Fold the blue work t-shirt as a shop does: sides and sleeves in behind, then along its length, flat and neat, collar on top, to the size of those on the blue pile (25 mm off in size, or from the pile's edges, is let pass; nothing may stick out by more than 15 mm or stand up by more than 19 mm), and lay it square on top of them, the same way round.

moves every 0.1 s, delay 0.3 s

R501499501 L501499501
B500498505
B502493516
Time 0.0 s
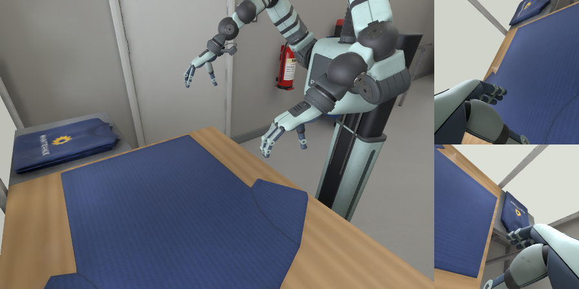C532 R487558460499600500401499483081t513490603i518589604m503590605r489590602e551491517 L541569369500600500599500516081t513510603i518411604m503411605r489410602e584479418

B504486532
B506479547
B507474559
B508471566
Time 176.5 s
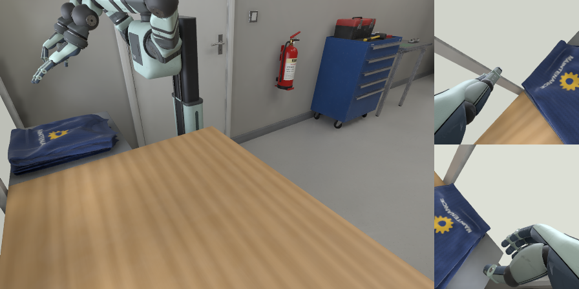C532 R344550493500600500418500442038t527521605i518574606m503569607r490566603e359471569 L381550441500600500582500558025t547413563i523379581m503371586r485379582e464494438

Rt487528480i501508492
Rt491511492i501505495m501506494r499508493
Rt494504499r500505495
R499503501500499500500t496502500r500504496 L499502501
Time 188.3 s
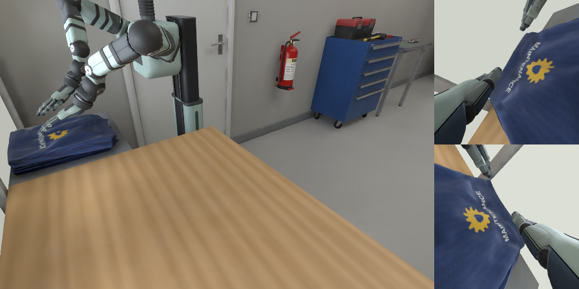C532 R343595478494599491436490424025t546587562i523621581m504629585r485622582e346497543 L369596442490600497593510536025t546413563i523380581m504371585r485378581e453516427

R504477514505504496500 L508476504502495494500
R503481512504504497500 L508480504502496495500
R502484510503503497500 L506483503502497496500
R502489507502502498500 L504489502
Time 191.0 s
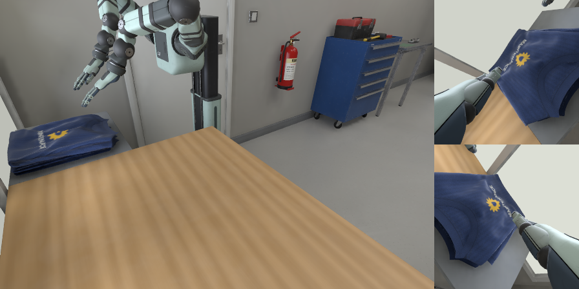C532 R371576504505600505427507432025t546587562i523621581m504629585r485622582e374484571 L400577461506600503587493548025t546413563i523380581m504371585r485378581e478499450

hold
hold
hold
hold
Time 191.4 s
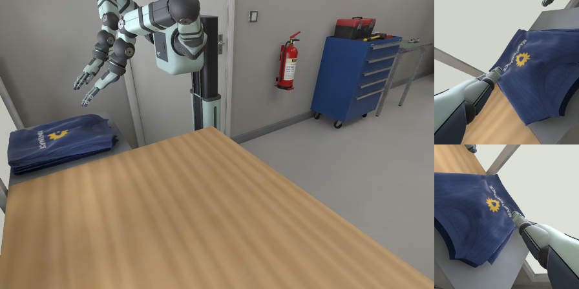C532 R372575504505600504427507432025t546587562i523621581m504629585r485622582e375484571 L401576461506600503587493548025t546413563i523380581m504371585r485378581e478499450

Lt505503501i499502502m500501501
Lt518520512i498510510m500507507r501503503
Lt516545528i496521518m499520515r502511510
Lt494568538i496527519m499525515r503517514
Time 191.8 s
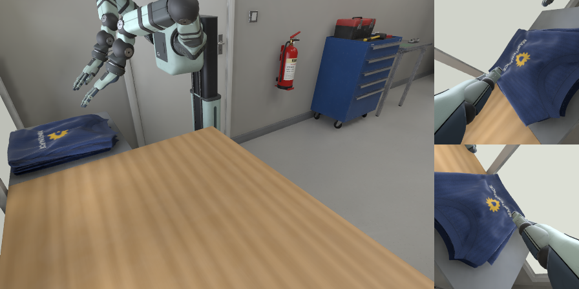C532 R371576504505600505427507432025t546587562i523621581m504629585r485622582e375484571 L401577461506600503587493548025t546413563i523380581m504371585r485378581e478499450

Lt456577531i497520513m500526512r503521514
Lt452557515i498513506m500521506r502516509
Lt468531502r502514506
Lt488515497i500502501r501509504
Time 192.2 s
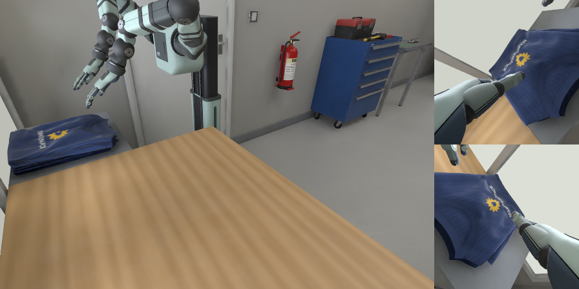C532 R371576504505600505427507432025t546587562i523621581m504629585r485622582e375484571 L401577461506600503587493548046t563452588i519398598m503389599r487388591e478499450

Lt493506498
hold
Lr500501500
Rt508495503i499496504m500498502
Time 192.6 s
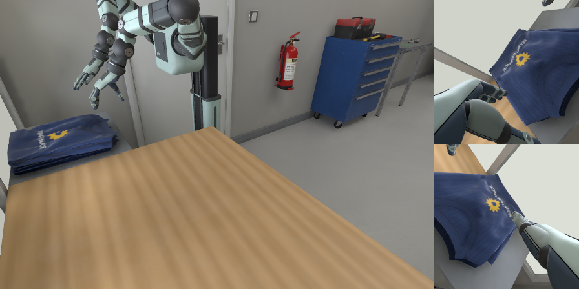C532 R371576504505600505427507432025t546587562i523621581m504629585r485622582e375484571 L401577461506600503587493548081t518508604i517413605m503410605r489407601e478499450

Rt519475516i498488512m500490509r501496504
Rt514450531i496480517m500479515r502488511
Rt487429538i496475517m500468516r504476517
Rt455426528
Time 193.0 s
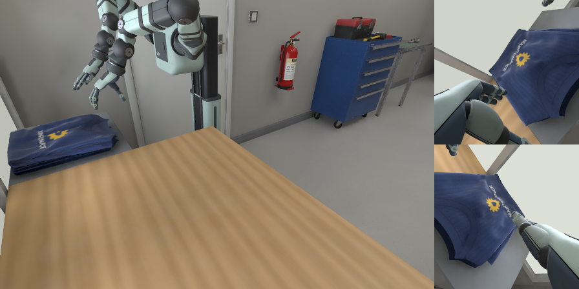C532 R371576504505600505427507432025t548586563i522620583m504629586r485622582e375484571 L401577461506600503587493548081t513510603i518411604m503410605r490410602e478499450

Rt453447512i499488506m500484505r502486507
Rt471471500m500492501r501489504
Rt490487497i500497501m500495501
Rt494495498
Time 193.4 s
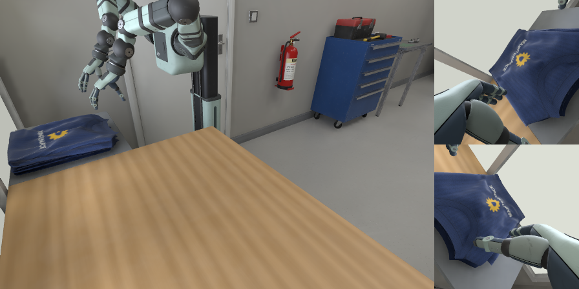C532 R371576504505600505427507432065t546519603i518595602m504598604r489601598e375484571 L401577461506600503587493548081t513510603i518411604m503410605r490410602e478499450

hold
Rt496500500
hold
hold
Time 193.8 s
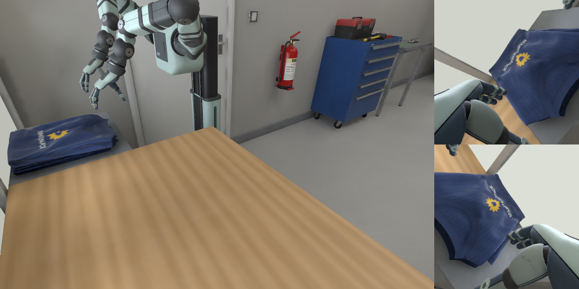C532 R371576504505600505427507432081t517490603i518589604m504590605r489591602e375484571 L401577461506600503587493548081t513510603i518411604m503410605r490410602e478499450

hold
hold
hold
hold
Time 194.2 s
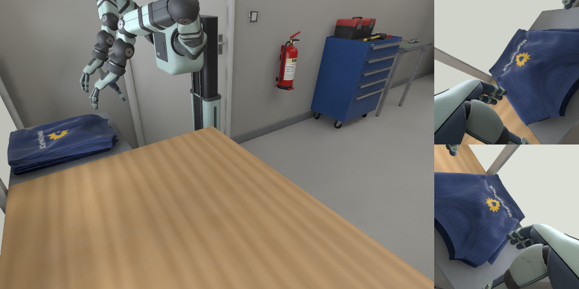C532 R371576504505600505427507432081t513490603i518589604m504590605r489590602e375484571 L401577461506600503587493548081t513510603i518411604m503410605r490410602e478499450

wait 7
R499499504t500503501i500493501m500497500r500495500 L498499504500503500500t500491501i500503501m500504500r500504500
R498499506t500507501i500489501m500493500r500492500 L496499506500505500500t500488501i500507501m500508500r500508500
R497500507499499500500t500510501i500487501m500490500r500490500 L494499507500507501500t500486501i500510501m500510500r500510500
R496500508t500511500i500489500m500489500r500489500 L493499508500508501500t499488500i500510500m500511500r500510500
R495500509500499501500t500510500i500489500m499489500r500489500 L493500509500509501500t499488500i500510499m500511500r500510500
R495500510500499501500t500510500i500490500m499489500r500489500 L492500510500510501500t500494500i500510500m500511500r500511500
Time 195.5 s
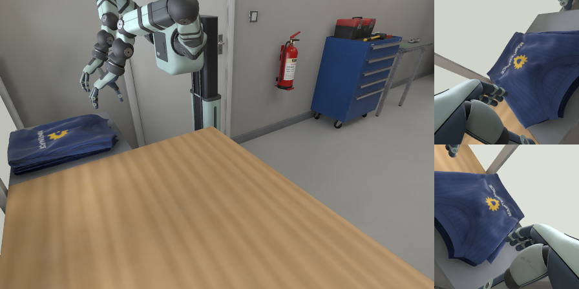C532 R371576505505600504427507432075t513494605i518580605m504585605r490584602e374484572 L400577462506600503590493544072t513501604i518417606m503416605r490416602e477499450

R495500510t500511500i500495500m500489500 L491500510500511501500t500494500i500510500m500511500r500511500
R495500511499499500500t500505500i500496500m500495500r500495500 L491501511500512500500t500494500i500503500m500501500r500506500
R495501511499498501500t500504500m500495500r500496500 L491501512500512501500t501483498i500507500m500502500r500504500
R494501511m500499500 L490501513500513501500t500499500i500502500m500502500
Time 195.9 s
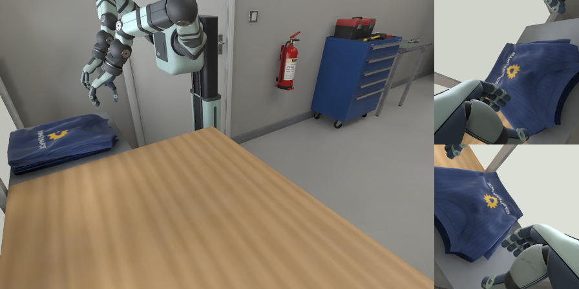C532 R368576509504600504428506431049t513507605i518567605m503571605r490571602e372483575 L396577465505600502595494530048t513490604i518429605m503429605r490429602e477500450

R495501512500499500500t500512498i500493499m500495499 L490502513500514501500t500497500i500505500r500502500
R494501512499498500500t500501500i500499500m500499500 L489503513500514501500t500507501i500500499m500503500
R494502512499498501500t499500500i500501500 L488503513500514501500i500499500
R494502512 L488503514500515501500i500499500
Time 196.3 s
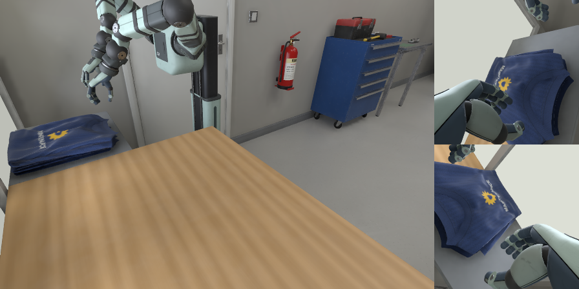C532 R366577513503600503429505430040t513513605i518564605m503566605r490566602e370483579 L392578470505600501599495511034t513481604i518436605m503433605r490434602e474501449

R494502512499499501500t500498500i500502500 L489504514500515501500
R494502512499498501500t500499500 L489504515500515501500
R494503512 L489505515500516501500
R495503511499499500500 L488505515500516501500
